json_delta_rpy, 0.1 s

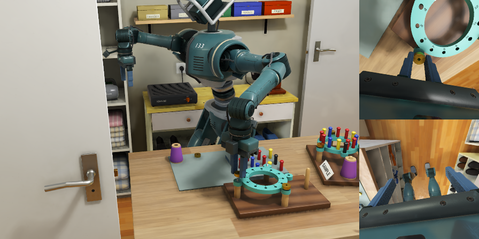R 437 -73 240, 0 0 -100, 0 -100 0, 110. L 307 699 112, 0 0 -100, -26 96 0, 24. Base. Camera 859 1546 673, -36 -86 -36, -92 40 -3

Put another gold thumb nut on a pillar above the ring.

{"left": {"position": {"x": 0.4, "y": -0.1, "z": -1.6}, "grip": 0.00}}
